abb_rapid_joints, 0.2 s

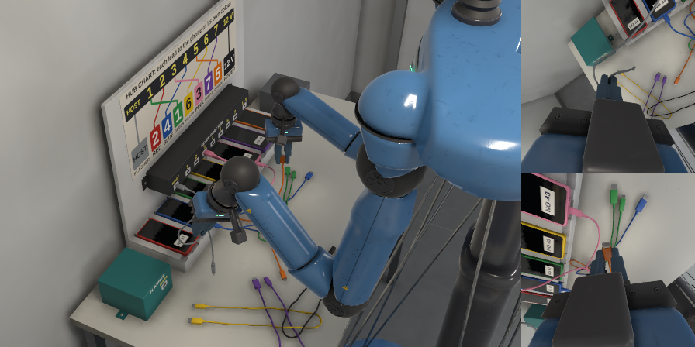R joints 6 8 103 0 -111 53, 476 -256 906, 0 0 -100, -85 -52 0, 15. L joints -2 1 137 0 -111 -43, 468 203 1055, 47 -1 -88, -63 -71 -32, 3. Torso joints 737. Base. Camera -89 1055 2106, 33 -68 -66, -90 -44 1
T_ROB_R: MoveAbsJ [5.9,8.2,103.3,0.1,-111.4,52.7], vmax, fine, tool0;
T_ROB_R: g_MoveTo 14.8;
T_ROB_L: MoveAbsJ [-2.0,1.3,137.1,-0.1,-110.6,-43.1], vmax, fine, tool0;
T_ROB_L: g_MoveTo 3.4;
Set_torso [737.1];
Set_base [0.0,0.0,0.0];

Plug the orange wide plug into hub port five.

T_ROB_R: MoveAbsJ [4.8,14.2,98.7,0.0,-112.9,36.1], vmax, fine, tool0;
T_ROB_R: g_MoveTo 0.3;
T_ROB_L: g_MoveTo 5.0;
